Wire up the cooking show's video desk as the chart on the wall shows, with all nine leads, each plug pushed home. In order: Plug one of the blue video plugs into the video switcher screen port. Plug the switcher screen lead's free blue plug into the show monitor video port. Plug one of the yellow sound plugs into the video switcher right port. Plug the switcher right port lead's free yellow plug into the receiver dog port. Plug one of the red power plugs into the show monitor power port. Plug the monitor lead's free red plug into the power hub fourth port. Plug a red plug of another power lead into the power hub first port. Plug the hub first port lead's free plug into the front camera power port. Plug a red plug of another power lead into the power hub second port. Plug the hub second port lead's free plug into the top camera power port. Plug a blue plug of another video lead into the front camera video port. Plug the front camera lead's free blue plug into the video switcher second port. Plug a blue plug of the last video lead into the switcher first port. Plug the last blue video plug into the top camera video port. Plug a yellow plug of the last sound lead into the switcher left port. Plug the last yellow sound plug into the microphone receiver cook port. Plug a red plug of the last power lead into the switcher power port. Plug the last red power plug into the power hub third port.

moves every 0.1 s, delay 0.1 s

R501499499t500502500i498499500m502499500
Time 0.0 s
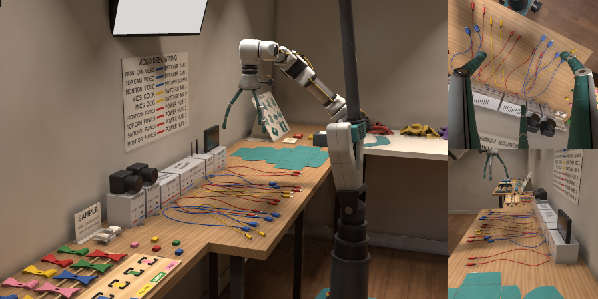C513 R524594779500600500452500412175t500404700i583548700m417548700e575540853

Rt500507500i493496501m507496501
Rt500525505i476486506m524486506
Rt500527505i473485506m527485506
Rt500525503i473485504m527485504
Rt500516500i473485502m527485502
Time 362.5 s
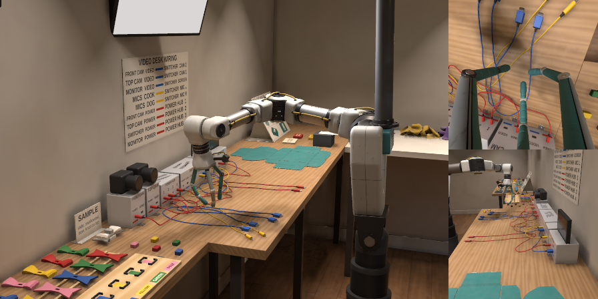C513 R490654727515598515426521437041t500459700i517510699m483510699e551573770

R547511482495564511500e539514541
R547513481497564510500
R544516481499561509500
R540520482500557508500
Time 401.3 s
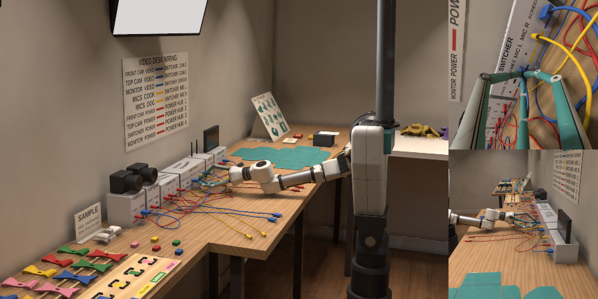C513 R475666837408524531518596479004t500489700i506505701m494504699e628634794

Rm501500500
Rt500501500i497494499m501499500
Rt500499500i493495496m508494496
Rt500499501i491493496m509493496
Ri491494496
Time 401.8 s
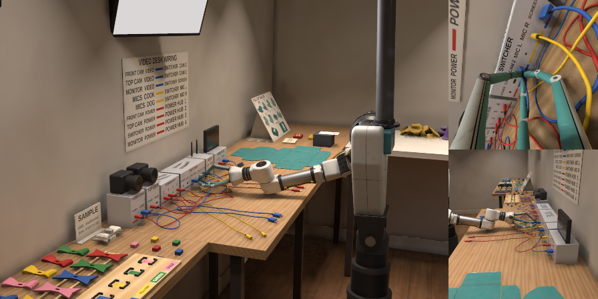C513 R475666837408524531518596479004t500489699i506504701m495504699e628635794

Rt500502500i494494497m506496497
Rt500505499m507497497
Rt500508498i493495497m508496497
Rt500509498
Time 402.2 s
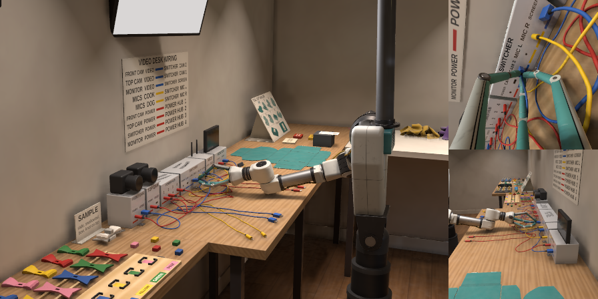C513 R475666837408524532518596479003t500487700i504503700m495501698e628635794

Rt500510497
hold
Rt500508497
Rt500507497
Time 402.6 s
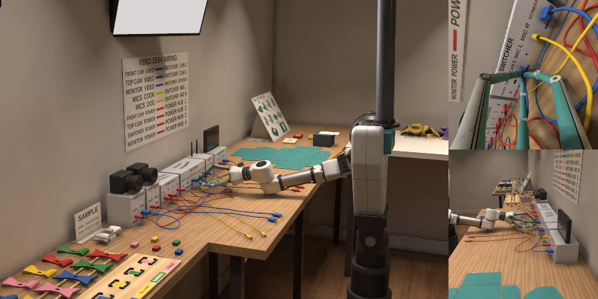C513 R475665837408524532518596479001t500490700i504504700m496502698e628635794

hold
Rt500506498
Rt500506498
hold
R499499499t500505499
R498500498
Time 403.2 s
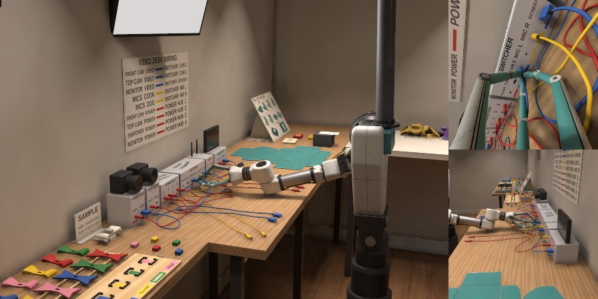C513 R475666837408524532518596479001t500489699i504504700m496501698e628635793

R497500499
R496500499
R495500500
R493499500
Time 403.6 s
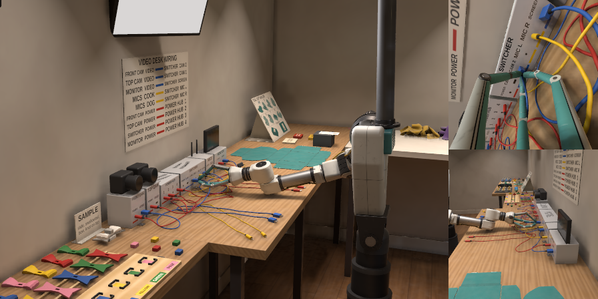C513 R475666837408524532518596479001t500489699i504504700m496501698e628635793

Rt500505500
R494499500
hold
hold
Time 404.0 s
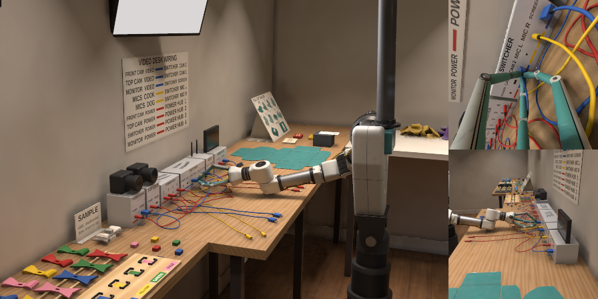C513 R474666837408524532517596479001t500490700i504504700m496502698e627635793

Rt500503499m508494496
Rt500502499
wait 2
R497500499t500500501
R496501499
R495500500
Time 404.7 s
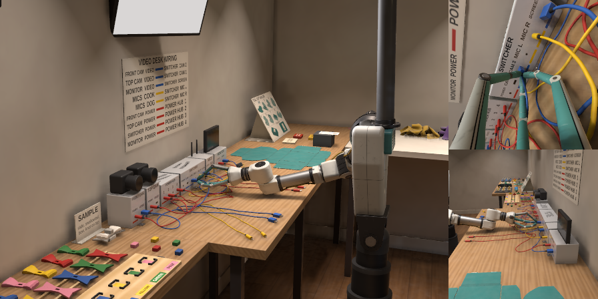C513 R474666837408524532518596479001t500489699i504503700m496501698e627635793

R493500500m508494496
R492499501t500501500
R491499501t500502500
R490499502
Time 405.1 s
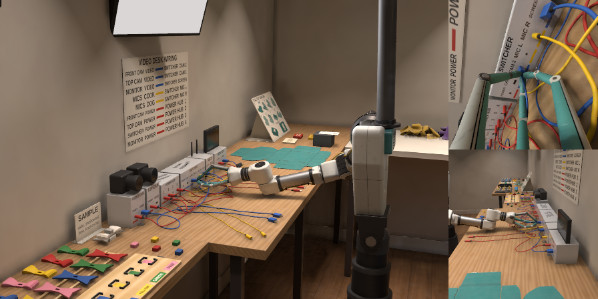C513 R473666837408524532517596479001t500489699i503503700m496501698e626636793

R489499502t500500501
hold
R491500502t500498503
R492500501
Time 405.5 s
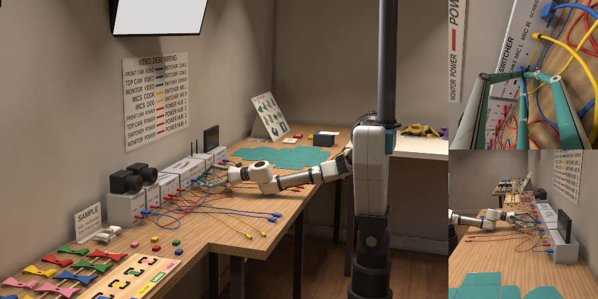C513 R473666837408524532517596479001t500490699i504504700m496502698e625636793

R495501501t500496504
R496501500t500495504
R498502500
R497501500t500499499
